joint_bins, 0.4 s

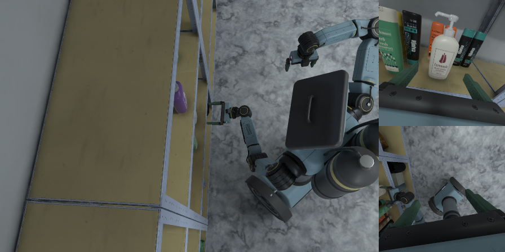R joints 126 54 -100 122 -61 96 -79, 331 -221 442, 0 0 -100, -56 -83 0, 110. L joints 21 -3 -33 71 112 75 87, 561 188 120, 72 66 -22, 68 -74 1, 110. Torso joints 89. Camera -29 548 1889, 33 -12 -94, -65 -75 -13

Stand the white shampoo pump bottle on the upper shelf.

128 128 128 128 128 128 128 255 132 129 130 122 129 124 130 255 128
